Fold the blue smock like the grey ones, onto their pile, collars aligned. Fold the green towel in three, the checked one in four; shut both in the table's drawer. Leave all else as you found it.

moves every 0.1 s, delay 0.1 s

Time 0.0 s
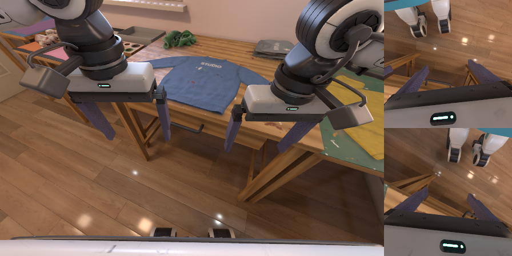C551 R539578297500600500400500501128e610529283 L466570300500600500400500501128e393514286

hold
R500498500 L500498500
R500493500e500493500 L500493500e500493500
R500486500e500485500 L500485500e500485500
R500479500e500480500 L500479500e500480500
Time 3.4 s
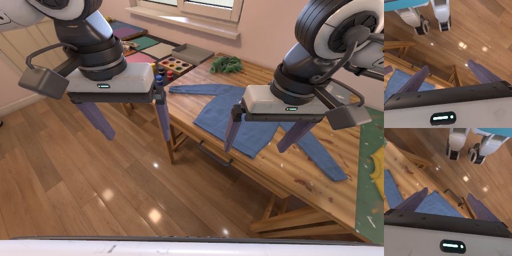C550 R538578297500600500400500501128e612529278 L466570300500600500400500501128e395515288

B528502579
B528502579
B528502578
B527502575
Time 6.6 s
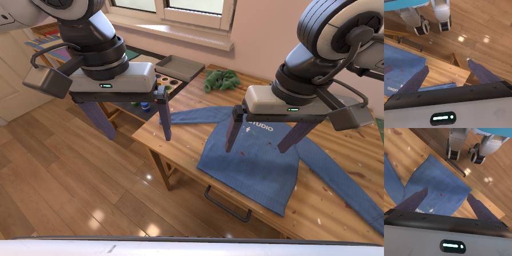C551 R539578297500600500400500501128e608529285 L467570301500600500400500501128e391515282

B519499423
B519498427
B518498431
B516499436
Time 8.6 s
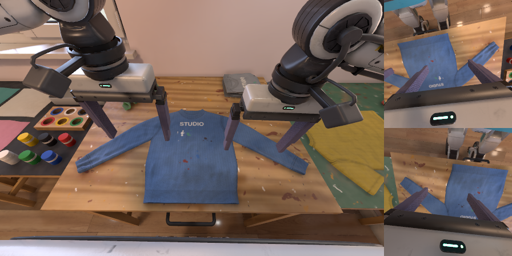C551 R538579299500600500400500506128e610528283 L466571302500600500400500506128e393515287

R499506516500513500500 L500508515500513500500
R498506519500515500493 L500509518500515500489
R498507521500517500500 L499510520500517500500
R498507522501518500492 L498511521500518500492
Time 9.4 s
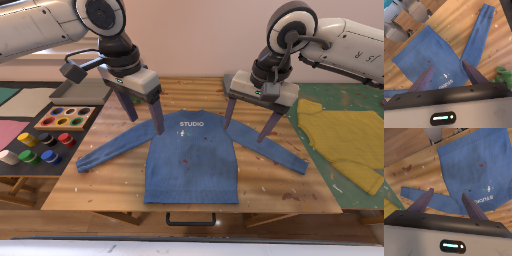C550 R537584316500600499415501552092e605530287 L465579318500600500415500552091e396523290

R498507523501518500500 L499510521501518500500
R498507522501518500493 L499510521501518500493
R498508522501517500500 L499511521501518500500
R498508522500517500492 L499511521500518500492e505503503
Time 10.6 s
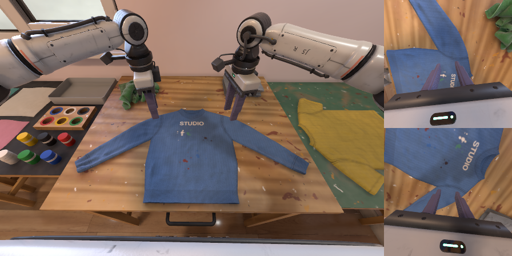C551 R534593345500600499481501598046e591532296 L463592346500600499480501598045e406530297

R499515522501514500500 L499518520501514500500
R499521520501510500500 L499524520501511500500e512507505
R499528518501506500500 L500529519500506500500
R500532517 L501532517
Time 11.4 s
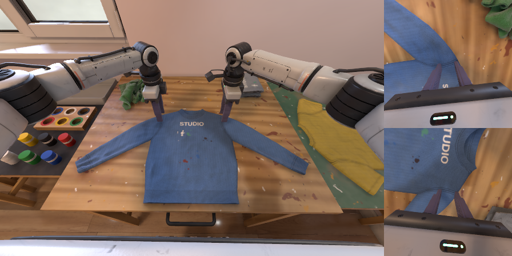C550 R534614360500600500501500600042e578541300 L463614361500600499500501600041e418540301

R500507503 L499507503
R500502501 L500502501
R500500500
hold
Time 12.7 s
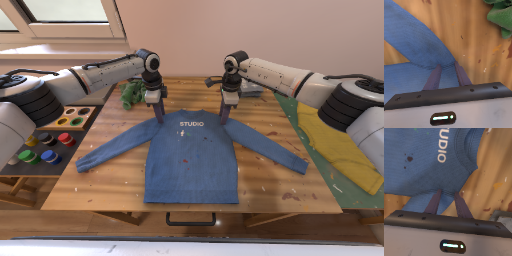C550 R534619362500600500501500600042e576544300 L463619362500600500500500600041e419543301

R500504500 L501502500
L500502500
R500503500 L500502501
L500502501
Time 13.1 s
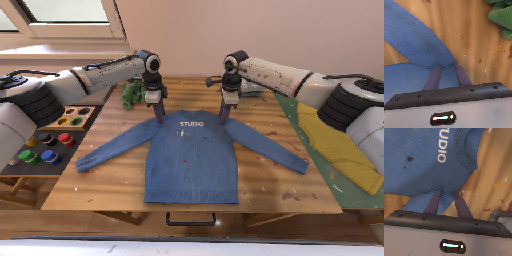C550 R534619362500600500501500600042e576544300 L463619362500600500500500600041e419543301

hold
R500504500500500500495 L500502500500500500496
L500503500
hold
R500503500
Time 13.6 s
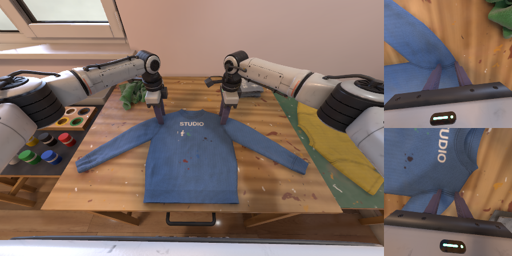C550 R534619362500600500501500600042e576544300 L463620362500600500500500600039e420543301

L500503501
R500504500
hold
hold
L500504501
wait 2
L500503500
hold
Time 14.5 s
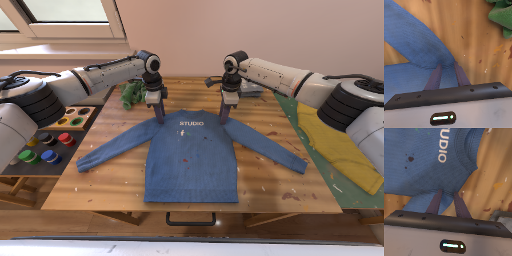C550 R534619362500600500501500600037e576544300 L463620362500600500500500600038e420544301

hold
R500504500500500500496 L500503501500500500495
L500504501
hold
hold
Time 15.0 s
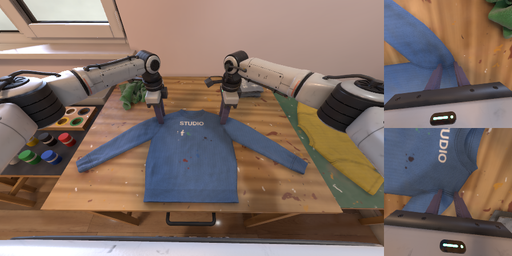C550 R534619362500600500501500600037e576544300 L463620362500600500500500600033e420544301

hold
L500503500
R500504500500500500496 L500503500500500500496
hold
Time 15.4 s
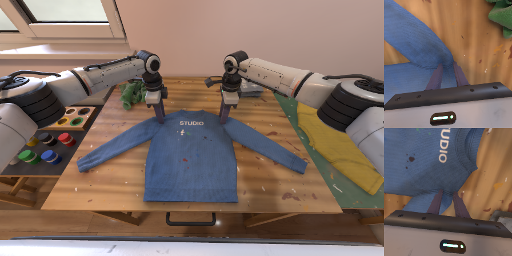C550 R534619361500600500501500600030e576544300 L463620362500600500500500600029e420544301

R500504501500500500495 L500504501500500500496
hold
R501504500500500500496 L500504501500500500495
hold
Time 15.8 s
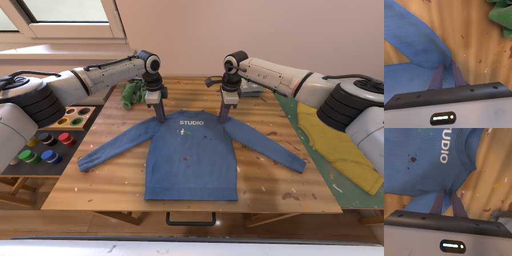C550 R533619362500600500501500600021e576544300 L463620362500600500500500600021e420544301

R501504501500500500495 L499503501500500500496
hold
R501504500500500500496 L499504501500500501495
hold
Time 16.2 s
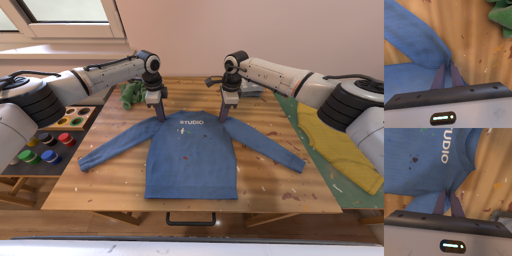C550 R533619362500600500501500600013e576544300 L463620362500600500500500600012e420544301

R501504500500500499496 L500504500500500500496
hold
R501505501500500500497 L499504500500500500497
hold
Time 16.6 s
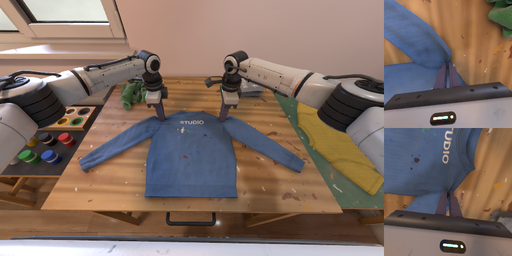C550 R533619362500600500500500600004e576544300 L463619362500600500500500600004e420544301

R501504500
hold
hold
hold
hold
hold
R501505500
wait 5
R501504500
hold
hold
hold
hold
R501505501
hold
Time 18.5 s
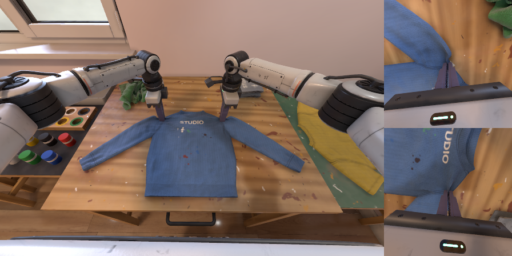C550 R533619362499600500500500600004e577544300 L463619362501600500500500600004e420544301

hold
R501504500 L499505500
hold
hold
R501505500 L499504500
hold
hold
hold
R501504500
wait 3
R501505500
hold
hold
R501504500
L499505501
hold
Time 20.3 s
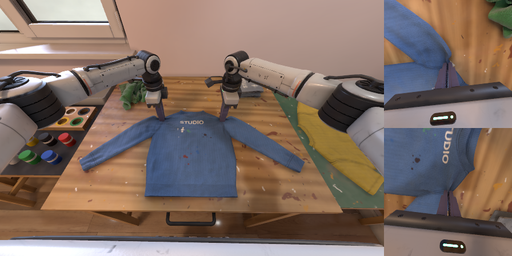C550 R533619362499600500500500600004e577544300 L463620362501600500500500600004e420544301

R501505500 L499504500
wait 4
R501504500
L499505500
hold
hold
R501505500 L499504500
hold
hold
hold
L499505500
R501504500
hold
hold
R501499500 L499499500
R501493499501500499500 L499493499501500501500
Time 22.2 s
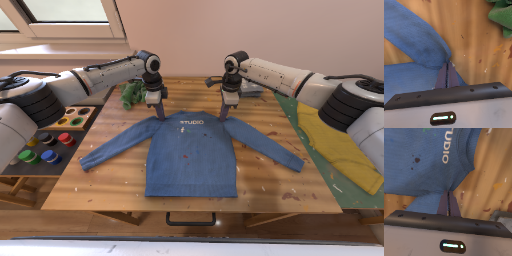C550 R533619362499600501500499600004e577544300 L463620362501600500500500600004e420544301

R500484497502500499500 L499484498503500501500
R500476496503500500500 L499476496504501500500
R500472495504501500500 L499472494504501500500
R500470493505501500500 L499470493505500500500
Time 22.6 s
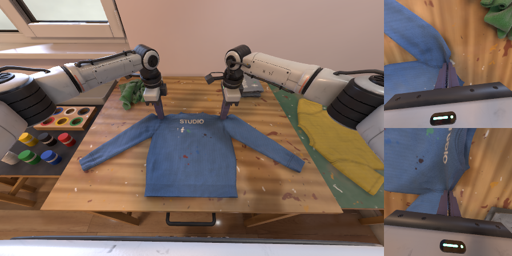C550 R534613360500600503500497600004e580541299 L463613361500600504501496600004e416541300

R500470491506500500500 L500469492506500500500
R500470490506500499500 L500469490506500500500e483484494
R500470490506500499500 L500470490506500500500e484484493
R500470490507500500500 L499471489506500500500e485486493
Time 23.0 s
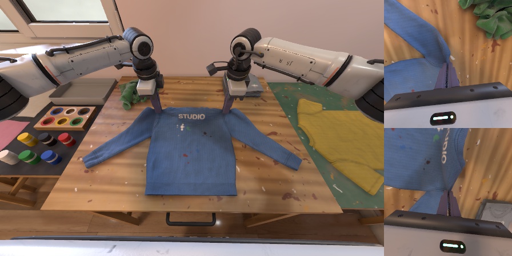C550 R533600357501599512501488599004e588535297 L463600357500599513501487599004e408535298

R500471489507500500500 L500471489506500500500e487485493
R500470489506500500500 L500470489507500500500e488486493
R500470490506500500500 L500471489507500500500e489488493
R499470490506500500500 L500470490506500500500e490488493
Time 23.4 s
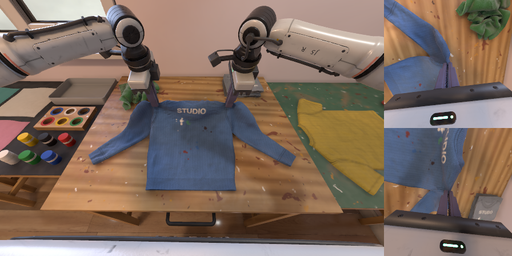C550 R533587352501597523501477597004e594529294 L463586352500597523501477597004e401528294

R499470491506500500500 L500470491506500500500e493486494
R500470492506500500500 L500470492506500500500
R500469494507500500500 L500469494507500500500
R500468496507500499500 L500468496507500500500
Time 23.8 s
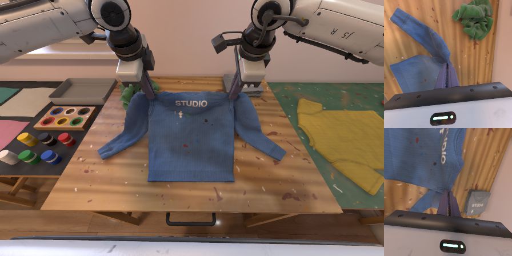C551 R533573348501595532501468595004e598523291 L463573348500594533501467594004e397522291

R500468498507500499500 L500468498507500500500
R500468499508500500500 L500468499507500500500
R500467500508500500500 L500467500508500500500
R500467500507500500500 L500466501508500500500
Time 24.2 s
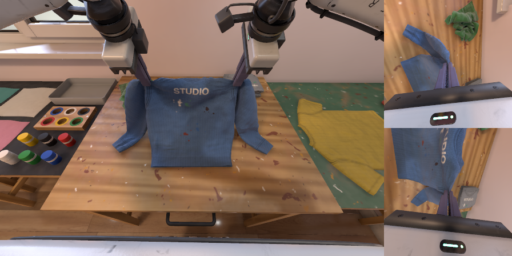C551 R533559347501590543501457590004e600517289 L463559347500590543501457590004e396517289

R499468502507500500500 L500468501507500501500
R500469504508500499500 L500469503507500501500e500485495
R500469507508500499500 L501470507508500500500
R500471511507500500500 L500471511507500500500
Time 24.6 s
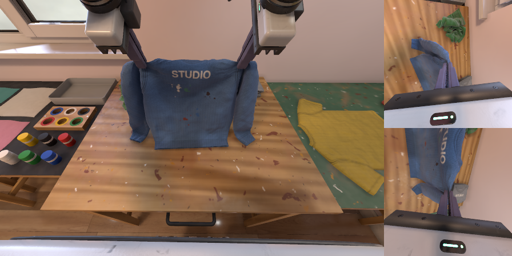C551 R533545347501585553501447585004e599511287 L463545348500585553501447585004e396511287

R500473516507500500500 L500473516507500500500
R500475520507500500500 L500475521507500500500
R500476523507500500500 L501476523507500500500
R500477524506500500500 L501476524507500500500
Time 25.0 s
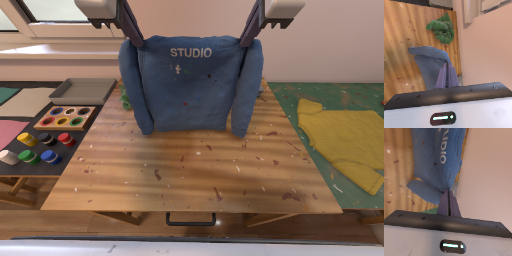C551 R533532354501579562501438579004e597507287 L463533354500579562501438579004e398507287

R501479523506500500500 L500478522506500500500
R501481520506500500500 L500481520505500500500
R500485516505500500500 L500485516505500500500
R500490511503500500500 L500490511504500500500
